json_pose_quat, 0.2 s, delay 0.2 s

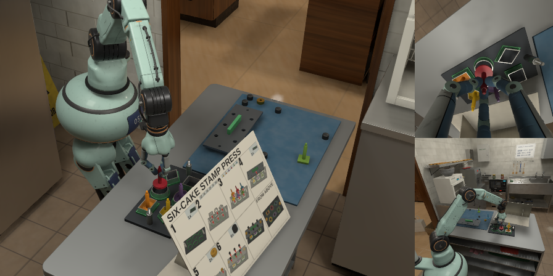R 354 -440 110, 0 0 -100, 93 37 0, 6, tips 0 -11 146, 10 5 147, -10 6 146. Base. Camera 859 -1611 1211, -23 76 -61, 95 30 2
{"arm": {"position": [0.354, -0.440, 0.110], "rotation": [0.003, 0.559, 0.829, -0.001], "gripper": 0.006, "thumb": [0.000, -0.011, 0.146], "index": [0.010, 0.005, 0.147], "middle": [-0.010, 0.006, 0.146]}, "base": [0.000, 0.000, 0.000]}

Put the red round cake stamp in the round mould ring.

{"arm": {"position": [0.354, -0.440, 0.105], "rotation": [0.003, 0.560, 0.829, 0.002], "gripper": 0.000, "thumb": [0.000, 0.000, 0.140], "index": [-0.007, -0.003, 0.136], "middle": [0.007, -0.003, 0.136]}}
